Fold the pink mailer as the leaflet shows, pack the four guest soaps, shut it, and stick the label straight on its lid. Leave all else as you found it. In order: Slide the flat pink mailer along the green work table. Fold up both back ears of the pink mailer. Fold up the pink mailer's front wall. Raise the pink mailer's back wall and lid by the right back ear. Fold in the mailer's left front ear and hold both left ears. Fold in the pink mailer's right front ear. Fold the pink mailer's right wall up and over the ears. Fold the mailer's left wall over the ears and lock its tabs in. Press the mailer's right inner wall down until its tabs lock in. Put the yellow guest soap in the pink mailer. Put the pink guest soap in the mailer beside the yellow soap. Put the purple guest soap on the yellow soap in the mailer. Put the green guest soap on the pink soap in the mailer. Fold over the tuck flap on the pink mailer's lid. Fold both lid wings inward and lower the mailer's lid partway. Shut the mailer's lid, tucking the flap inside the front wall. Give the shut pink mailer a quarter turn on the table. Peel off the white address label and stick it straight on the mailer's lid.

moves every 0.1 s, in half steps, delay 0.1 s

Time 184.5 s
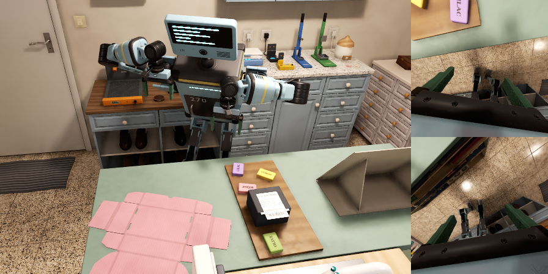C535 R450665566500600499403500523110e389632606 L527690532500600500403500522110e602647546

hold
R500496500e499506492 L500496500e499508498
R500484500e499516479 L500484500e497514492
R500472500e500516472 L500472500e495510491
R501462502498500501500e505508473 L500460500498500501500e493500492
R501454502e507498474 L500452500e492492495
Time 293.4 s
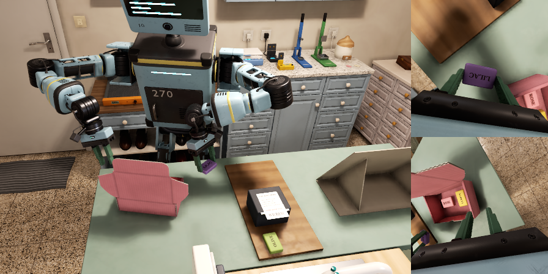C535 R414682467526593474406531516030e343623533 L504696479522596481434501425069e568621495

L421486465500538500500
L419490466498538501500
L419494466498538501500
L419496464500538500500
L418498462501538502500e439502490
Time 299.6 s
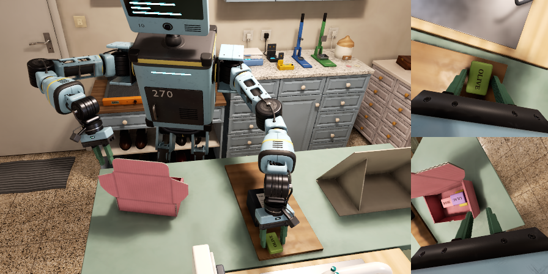C535 R414682467526593474406531516030e343623533 L561712404506597476402500478056e562643492

L498500501
L500500500500500500496
hold
L500500500500500500496
hold
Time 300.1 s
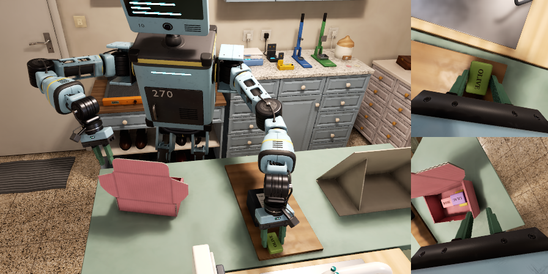C535 R414682467526593474406531516030e343623533 L560712404506597476402500478048e562643492

L500500500500500500496
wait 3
L480466499500502500500
L456434501500504500500e511454500
L431440508500506500500e506454500
L409466520500508500500e502470499
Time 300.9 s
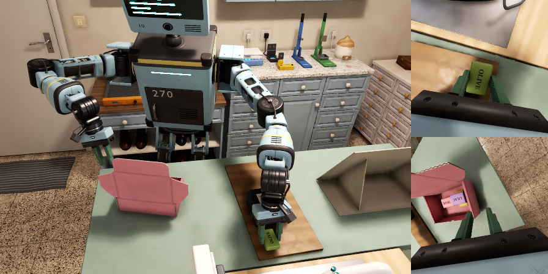C535 R414682467526593474406531516030e343623533 L556705403505597476402500480045e563638492

L404478533500510500500e510474505
L411478548501510502500e520472508
L419482564501510502500e525474510
L424482572500510500500
L428482577500508500500
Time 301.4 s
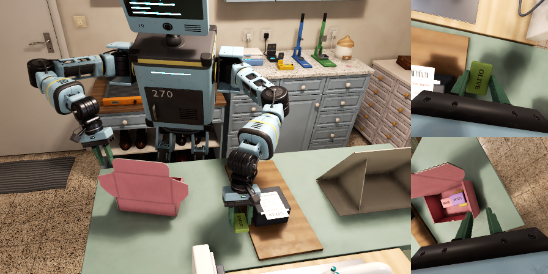C535 R414683467526593475406531516030e343623533 L531698414503597476401500488045e567630494

L429486579503508501500
L431484579503508501500
L429482575500508500500e498476501
L424482571500508500500e483476494
L417484564502510499500e470484488
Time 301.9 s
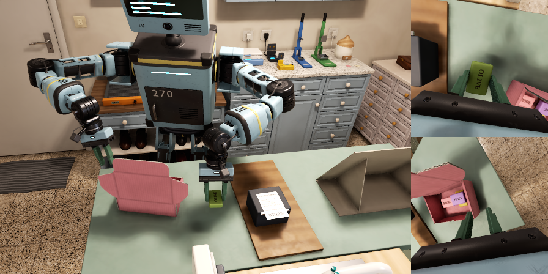C535 R414683467526593474406531516030e343623533 L512693435501597475400500496045e570624496

L410486552502510499500e455488482
L404494541501510502500e440494477
L400502528501510502500e429500475
L398512518500510500500e418506475
L397520510500510500500e411514477
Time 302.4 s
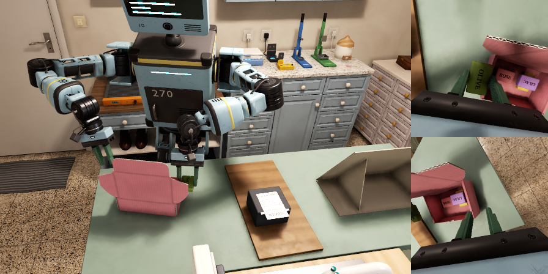C535 R414683467526593474406531516030e343623533 L486691449499597476400500505045e557622491

L405532503500510500500e413522483
L436560500e438538489
L472584500e466548495
L494570500e487538498
L499538498499500503510
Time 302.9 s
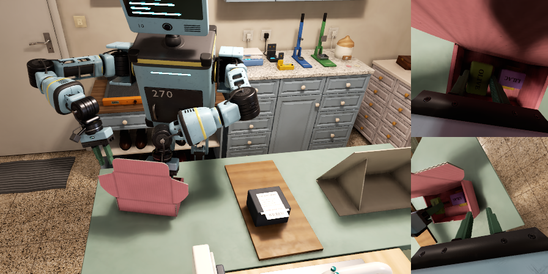C535 R414683467526593475406531516030e343623533 L466702450498597476401501511045e537630486

L501520502500502500509
L500504500500500500500
hold
hold
hold
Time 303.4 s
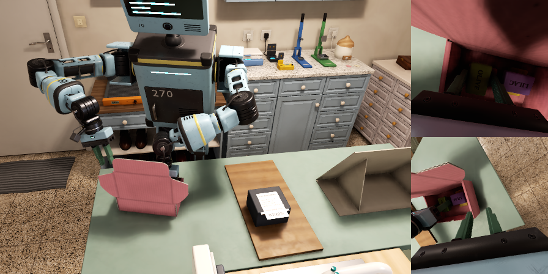C535 R414682467526593474406531516030e343623533 L466710450497597476401500511054e537633486

R504492492515510484500 L500454500
R509482484531520467503 L506412498500504500500
R511476479537524461500 L525412493496522506500e551450507
R512478481537524461500 L547440489493542509496
R512478481537524463500 L564452487491554512500
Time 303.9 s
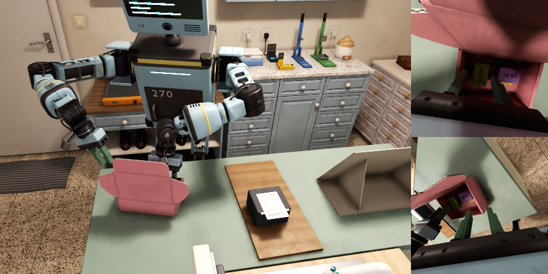C535 R416679464545589490419546538033e344626531 L469695449492596474403498523054e543626487

R511474479537524463500 L569458490490558512496
R511474477537524461500 L571466491490558512497
R511476477535522462503 L568470488490558512496
R511474477537522461500 L561472480490560512500e573512537
R510474475537524463500 L551472471490560512496e548514527
